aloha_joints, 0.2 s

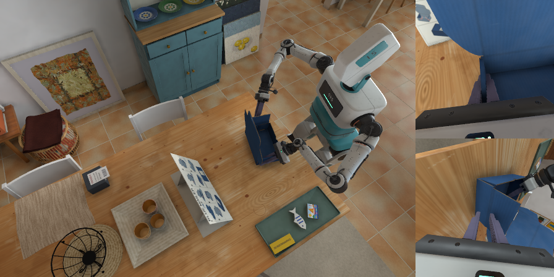R joints 53 69 -70 118 -91 34 -131, 471 -144 95, 39 67 -63, 1 68 73, 28. L joints 67 40 -104 119 6 -76 99, 524 137 22, 79 -1 -62, -1 -100 1, 9. Torso joints 307. Base. Camera 976 694 1429, -10 -49 -86, -97 22 -1
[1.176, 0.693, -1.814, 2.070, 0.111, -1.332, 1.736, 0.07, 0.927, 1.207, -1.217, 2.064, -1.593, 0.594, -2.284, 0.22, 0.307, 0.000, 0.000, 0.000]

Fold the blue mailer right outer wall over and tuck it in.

[1.176, 0.689, -1.816, 2.069, 0.109, -1.339, 1.732, 0.00, 0.930, 1.241, -1.191, 2.062, -1.500, 0.600, -2.351, 0.40, 0.307, 0.000, 0.000, 0.000]
